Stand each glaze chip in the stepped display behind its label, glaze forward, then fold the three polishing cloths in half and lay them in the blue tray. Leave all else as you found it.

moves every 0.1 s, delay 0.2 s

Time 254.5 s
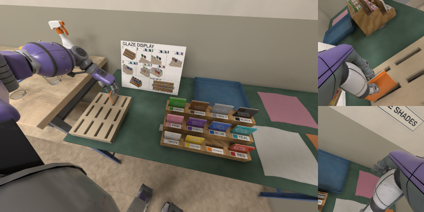C552 R614499294500600500546500589096t515488623i521606624m504606625r487607622e614506223 L431606362499600500402499519002t516463625i521445625m504446625r488447621e397535303 E528552

L523469489500493500500
L536483483499489500500
L541488480500487499500
L543489479500486499500
L543489479500486499500
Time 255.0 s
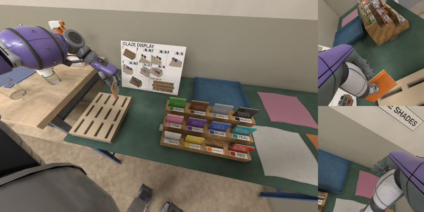C552 R614499294500600500546500589096t515488623i521606624m504606625r487607622e614506223 L443591356499600500400499506002t516463625i521444625m504446625r488447621e391529296 E528552

L543489479499487499500
L543490479499487499500
L542490480500487500500t501478491r500501500
L542490479500487500500
L544490479499487499500
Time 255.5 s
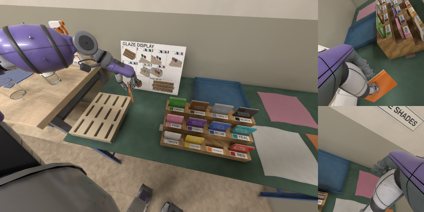C552 R614499294500600500546500589096t515488623i521606624m504606625r487607622e614506223 L467585345499600500402499481002t516462625i521444625m504446625r488447621e389528293 E528552

L543491479499487499500
L544491479499487499500e517501523
L541492479499487499500r500503499e522502525
L543493478500488499500e528505529
L543496478500488499500e536506532
